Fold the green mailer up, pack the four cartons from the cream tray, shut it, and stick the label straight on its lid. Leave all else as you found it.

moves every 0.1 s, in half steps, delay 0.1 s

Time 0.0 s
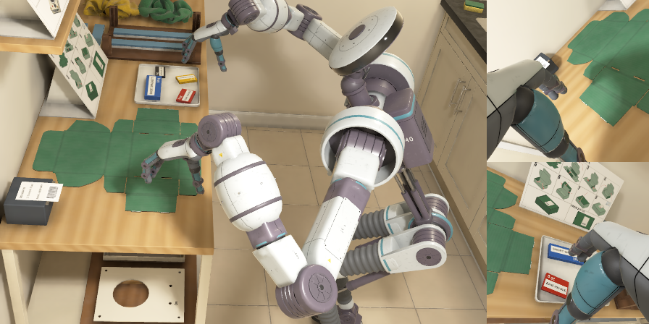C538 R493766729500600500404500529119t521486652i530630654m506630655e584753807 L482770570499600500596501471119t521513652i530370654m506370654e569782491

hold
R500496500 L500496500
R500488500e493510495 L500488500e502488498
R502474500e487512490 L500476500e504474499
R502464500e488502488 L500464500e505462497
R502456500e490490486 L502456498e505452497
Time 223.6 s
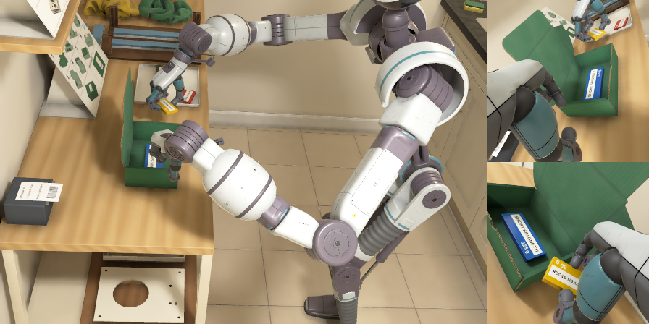C538 R464786677499600499416499445024t524528633i525588635m509556579e554757779 L473773589490599514554517418023t524472633i525411635m509446593e585774527

R499510382502536502500
R498510384502536500500e451532391
R498510384502538500500e452526385
R498512384502538500500e457524378
R501512383502536502500e462524372
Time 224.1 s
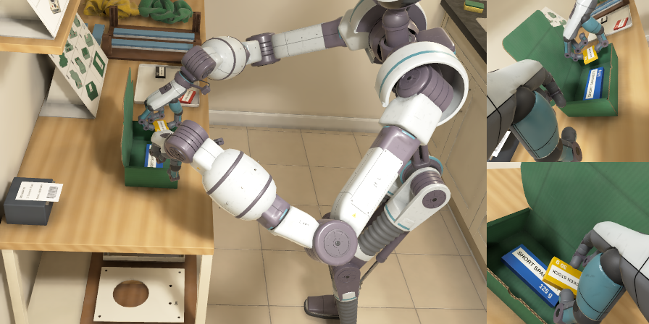C538 R464789648499600499403499475024t524528633i525588635m509556579e542765751 L473773589490599514554517418023t524472633i525411635m509446593e585774527

R499510391502534502500e467518377
R502506427502522502500
R501502470
R500500500500502500500
hold
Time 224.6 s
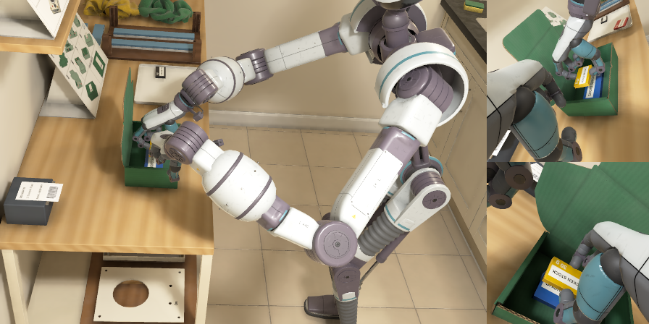C538 R464790630498600500400498494024t524528633i525588635m509556579e537767734 L473774588490598515554517418023t524472633i525411635m509446593e585774527

R500502502
R496518497
R492546497
R492572501
R494580501e519526505
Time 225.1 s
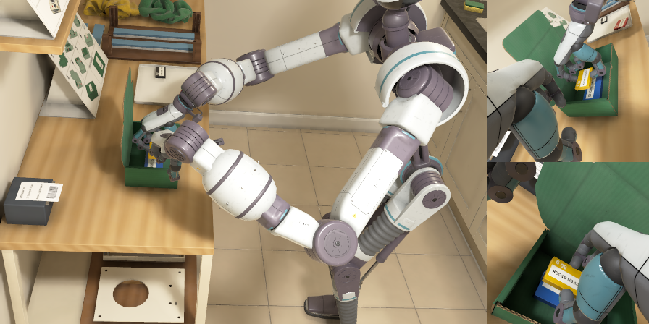C538 R463796630499600500400499494024t524528633i525588635m509556579e539770734 L473774588490598514555517418023t524472633i525411635m509446593e585774527

R498568502500500502500
R500546502
R502522500
hold
hold
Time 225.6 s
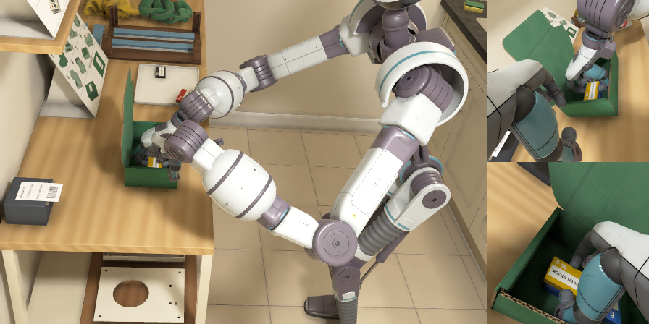C538 R462808630498600500400498494024t524528633i525588634m509556579e542774734 L473773589490598514554517418023t524472633i525411635m509446593e585774527

hold
hold
R500500500t501504499i500496499
R500498500t500501500i500499500
R500492500t500499500i500501500
R500482500
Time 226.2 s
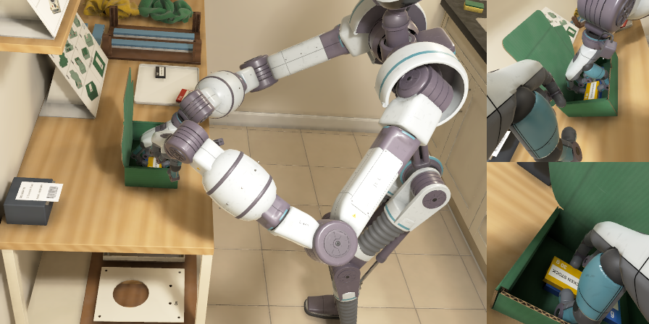C538 R462808630498600500400498494025t524528634i525589635m509556579e542773734 L473774589490598514554517418023t524472633i525411635m509446593e585774527

R500470500t500499500
R500456500t500499500i500501500
R503426505t500497500i500503500e481470505
R505402517t498494504i498506506m500499504e475460514
R506402548i498505505m500500507e486460538
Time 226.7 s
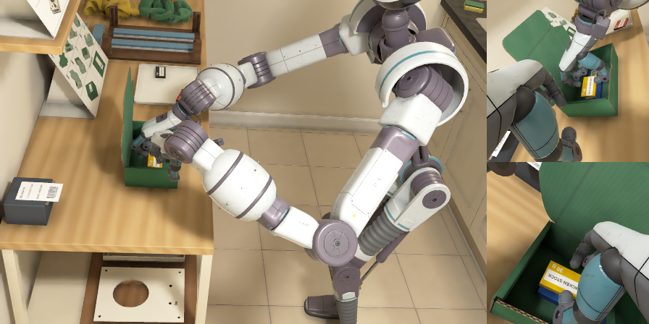C538 R463793632497600500400497494030t524524634i525593636m509555579e538768735 L473773588490598514554517418023t524472633i525411635m509446593e585774527

R508428576t499497503m500500507e500472561
R504454602500498498500t499500501m500500508e517480584
R502478614t500500501m500500506e529488596
R501490620t501500501m500499506e537490599
R503494618e543488598
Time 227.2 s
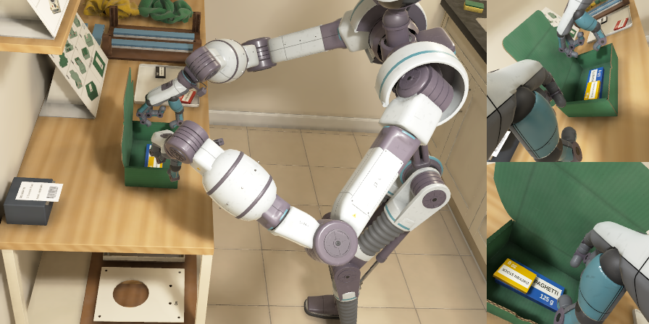C538 R464782656498600500400498493035t523521638i523596640m508555591e543763756 L473774589490598515554517418023t524472633i525411635m509446593e585774527

R501494618500498500500e545484596
R501492618e549480595
R501498620e552480591
R497498619e553476586
R491506618500498498500e554476580
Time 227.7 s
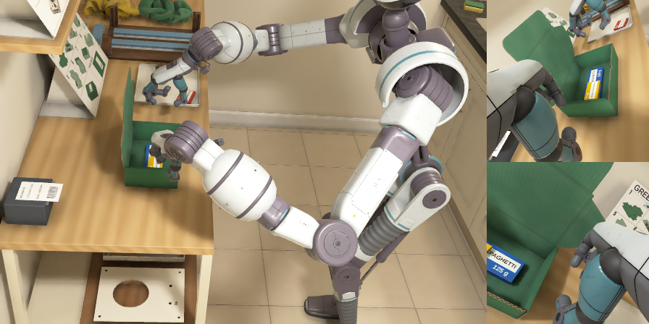C538 R464781686498600500400498492034t524520638i523596640m508554593e556758780 L473773589490598515554518418023t524472633i525411635m509446593e585774527

R487512615e555476574
R483516615e556474568
R481518616e555474564
R481520616e552474557
R481522615500498500500e550476553
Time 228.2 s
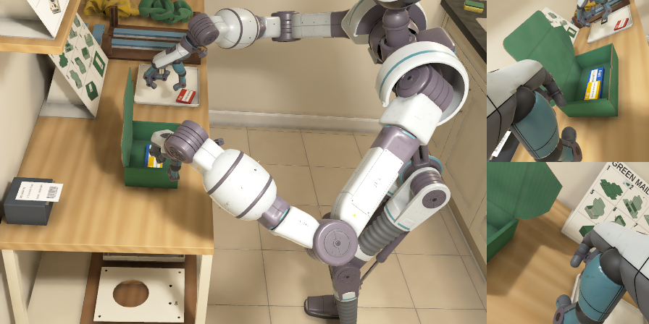C538 R460785715499600500400499491034t524520638i523596640m508554593e569752796 L473774589490598515554517418023t524472633i525411635m509446593e585774527

R479520614e547474548
R479518616e544472544
R479520614
R479518614
R481520615
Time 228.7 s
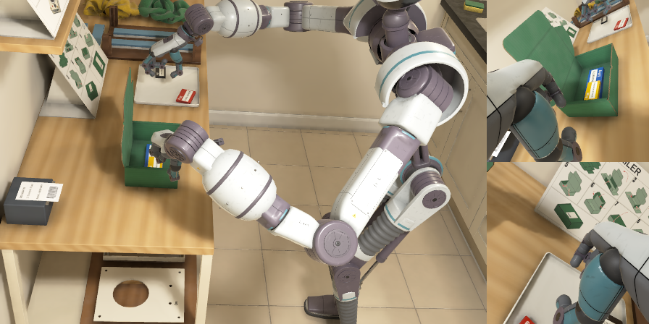C538 R455790744499600500401499490034t524520638i523596640m508554593e580746807 L473773589490598514554517418023t524472633i525411635m509446593e585774527

R481520615
R479520614500498502500
R479520614
R481520615e514482514
R483520607e509484509
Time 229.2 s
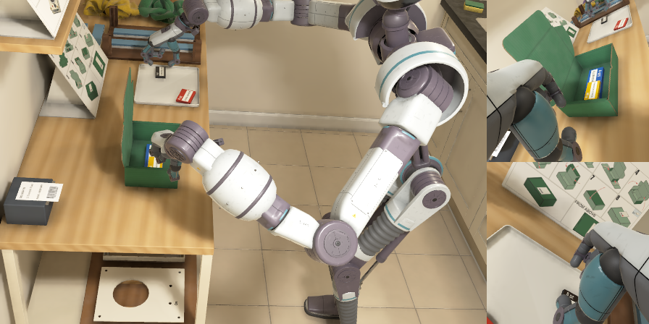C538 R450795773498600499401498489034t524520638i523596640m508554593e585742811 L473774589490598514554517418023t524472633i525411635m509446593e585774527

R488512571502500500500
hold
R500500500
hold
hold
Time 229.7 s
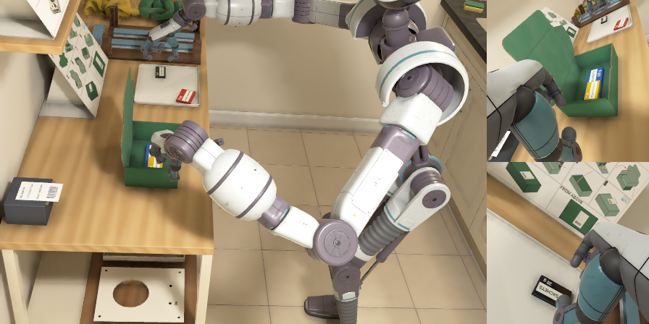C538 R448796782498600500401498489034t524520638i523596640m508554593e586740812 L473774589490598514554517418023t524472633i525411635m509446593e585774527

hold
R504526503t500502497i500498497
R508550503500502500500t500503499i500497499m500500499
R508566503t500501498i500499498m500501500
R502560502m500500501
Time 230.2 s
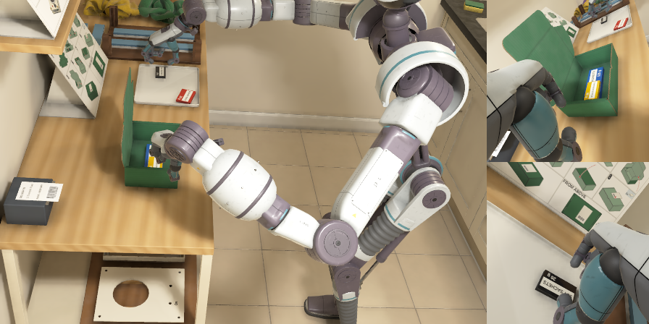C538 R449804782498600500401498489031t524523637i524593638m508554592e587743812 L473774589490598514554517418023t524472633i525411635m509446593e585774528

R500548502t500500499m500500501
R500532500
R500514500
hold
hold
